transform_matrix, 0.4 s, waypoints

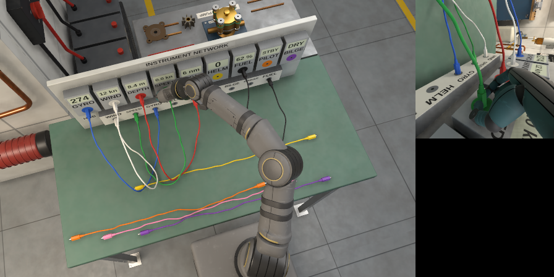R 650 124 183, 67 -9 -74, -6 98 -17, 4, tips 18 27 91, 15 50 93, 6 37 53. Base. Camera 70 149 1181, 35 -10 -93, -29 -96 -1
matrix: -0.742 -0.056 0.668 0.650 -0.158 0.983 -0.093 0.124 -0.651 -0.175 -0.739 0.183; gripper: 0.004; thumb: 0.018 0.027 0.091; index: 0.015 0.050 0.093; middle: 0.006 0.037 0.053
base: 0.000 0.000 0.000

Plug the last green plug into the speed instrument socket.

matrix: -0.743 -0.054 0.667 0.649 -0.157 0.983 -0.095 0.123 -0.650 -0.175 -0.739 0.190; gripper: 0.015; thumb: 0.016 0.019 0.091; index: 0.014 0.060 0.091; middle: 0.006 0.036 0.058
